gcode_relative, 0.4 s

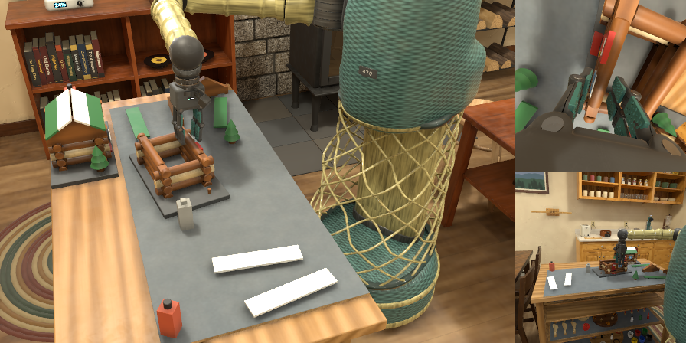R 681 -271 114, 6 -3 -100, 92 -38 7, 36. Base. Camera 1498 678 851, -62 -53 -57, -65 76 -1

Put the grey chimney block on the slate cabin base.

G91 G1 X49.1 Y48.1 Z36.5 A0.5 B0.9 C-2.9 S51.7
